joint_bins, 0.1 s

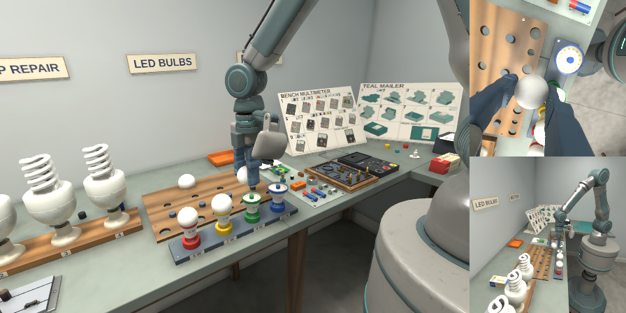R joints -29 20 121 1 41 -62, 409 217 106, -4 -1 -100, -100 0 4, 52. Torso joints 136. Base. Camera -42 502 385, 82 -43 -37, -48 -87 -6

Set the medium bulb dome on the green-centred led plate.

122 124 133 128 128 133 142 128 128 128 128
